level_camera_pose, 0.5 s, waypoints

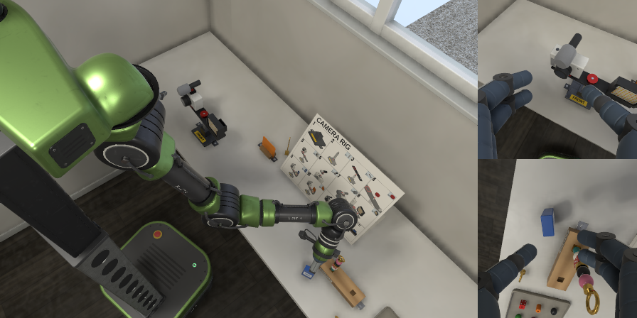R 257 1170 341, 0 100 1, 48 0 88, 44, tips 0 -31 145, 12 30 147, -12 30 147. L -305 983 910, 39 64 66, 86 0 -50, 53, tips 0 36 146, 12 -35 146, -12 -35 147. Base. Camera 2124, 0 85 53, 100 0 0
R564792335500600501548500588044t500500500i500500500m500500500 L424746477539564566586500450053t500500500i500500500m500500500 B500500500

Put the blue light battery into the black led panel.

R562809332500600500551500586044 L424746477539564566586500450054
